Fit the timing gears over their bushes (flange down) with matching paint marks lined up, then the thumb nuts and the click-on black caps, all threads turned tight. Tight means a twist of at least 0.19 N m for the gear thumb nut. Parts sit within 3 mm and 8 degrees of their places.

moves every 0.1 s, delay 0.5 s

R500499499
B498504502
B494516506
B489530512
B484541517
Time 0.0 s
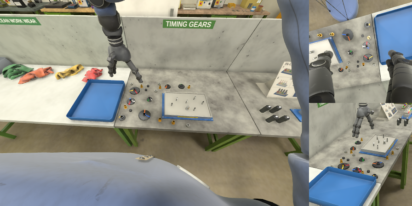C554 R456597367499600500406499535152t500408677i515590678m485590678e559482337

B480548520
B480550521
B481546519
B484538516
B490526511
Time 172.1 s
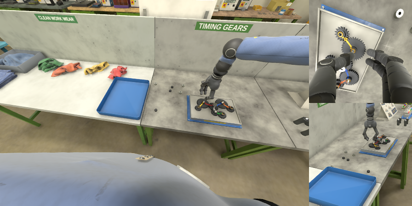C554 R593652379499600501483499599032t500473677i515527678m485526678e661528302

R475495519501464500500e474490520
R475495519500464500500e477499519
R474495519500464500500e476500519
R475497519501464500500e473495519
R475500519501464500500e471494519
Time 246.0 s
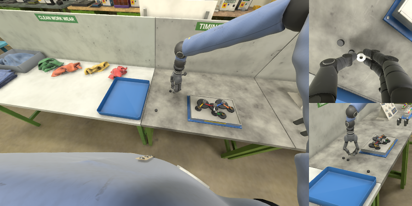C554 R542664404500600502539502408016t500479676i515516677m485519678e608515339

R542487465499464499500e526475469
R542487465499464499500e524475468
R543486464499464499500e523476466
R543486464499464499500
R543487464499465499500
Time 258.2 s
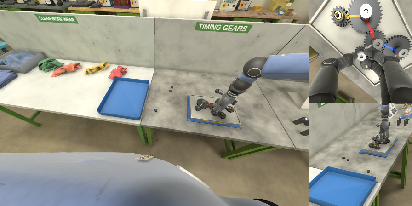C554 R611659349499600501580500560015t500481676i515518678m485519678e674518279

R499498501500546500500e504510497
R500498501500547500500
R500498501500547500500
R500498500500547500500e504508496
R500498500500547500500
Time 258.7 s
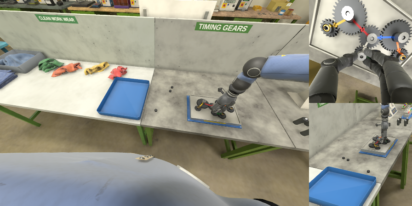C554 R611659350500600501598500518014t500481676i515518677m485518678e675520279

R500498500500546500500
R500498500501546500500e503508496
R500498500501546499500
R500498499500547499500
R500498499500547500500e503510497
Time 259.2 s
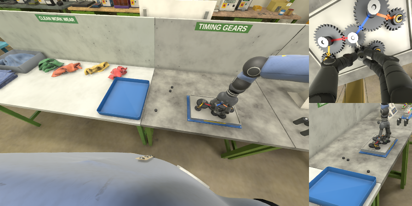C554 R611659350500600501576501435014t500481676i515518677m485518678e676525278

R500498499500547500500
R500498499500547500500e503508496
R500498499500547500500
R499498499501547500500e503506495
R499498499501546499500
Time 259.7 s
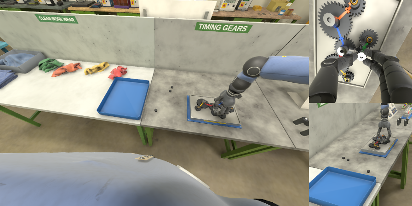C554 R611659351500600501497501400014t500481676i515518677m485518678e678530277

R499498499500546500500
R499498499500546500500
R499498498500547500500e502506497
R499498498500547500500
R498498499500546500500
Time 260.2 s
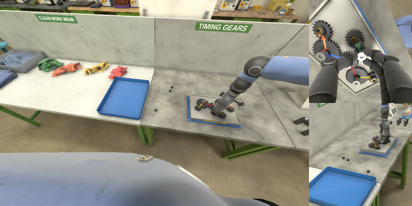C554 R612659350500600501420501440014t500481676i515518677m485518678e679533275

R498498499500547500500e502508497
R498498499500547500500
R498498499500547500500e501506498
R498498499500546500500
R498497500500546500500
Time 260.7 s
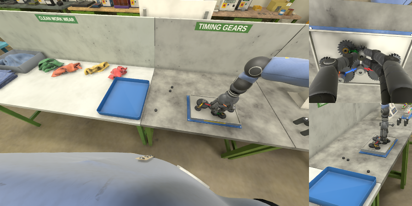C554 R612659350500600501403499525014t500481676i515518677m485518678e680537274

R498498500500547500500e500505500
R498498500500547500500
R498498500500545500500e499501501
R498497500500539500500e498490502
R498498500500529500500
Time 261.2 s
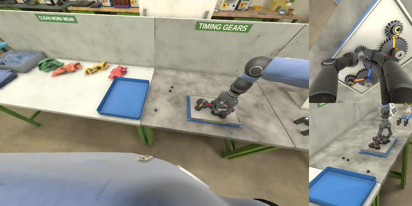C554 R612659349500600501459499591014t500481676i515518677m485518678e681540273

R499497500500515500500
hold
hold
Rt500527487i500479492m500478491
Rt500513495i500490497m500490497
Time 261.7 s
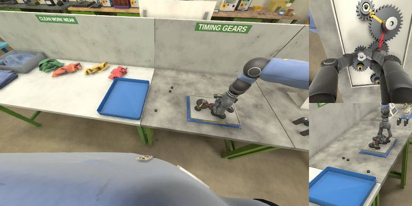C554 R611660349500600501537499593014t500481676i515518677m485518678e681540273

Rt500499500i500501500m500501500
Rt500498500i500502500m500501500
Rt500498500i500503500m500503500
Rt500497499i500503499m500504499
Rt500496500i500505500m500505500
Rm500504500
hold
R499499499500495499500
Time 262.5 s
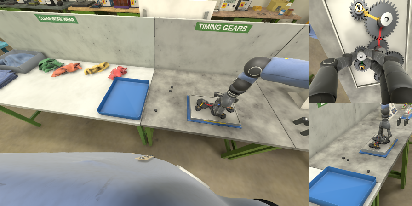C554 R611659349499600501545499589019t500478677i515519678m485519678e681540273

R499499499500486499500e501497499
R499498500500474500500
R500498500500461500500e501495498
R500498499500455500500
R500498499500453500500e499495500
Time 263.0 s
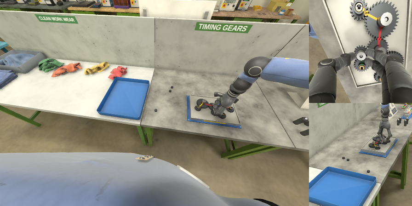C554 R611659349499600501545499590028t500474677i515525678m485524678e681540273

R499499500500453500500
R499499500500453500500e498495502
R500498500500453499500
R500498501500453499500e500494500
R499499500500453500500
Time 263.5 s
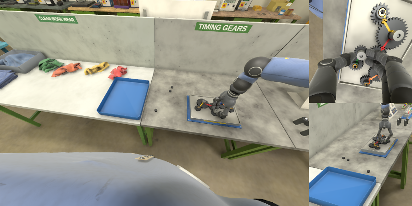C554 R612659349500600501489499599029t500474677i515525678m485525678e680537274

R499498501500453500500e498494502
R499498501500453500500
R498499501500453500500e499494501
R498499500500453500500
R498498500500453499500e499494501
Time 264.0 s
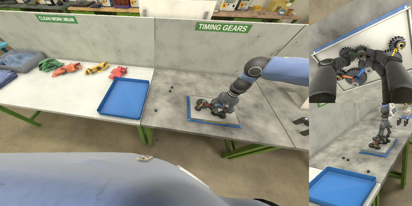C554 R612659350500600501415500553029t500474677i515525678m485525678e679533275

R498498500500453499500
R498498500500453500500e498493502
R498499500500452500500
R498499500500452500500e498494502
R498499500500453500500
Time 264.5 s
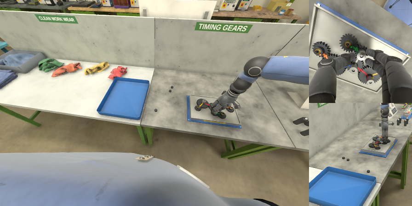C554 R612659350500600501406500466029t500474677i515525678m485525678e678530276

R498498500500453500500e498492501
R497498499500453500500
R497498499500453500500
R498498499500453500500e498493501
R498498499500453500500
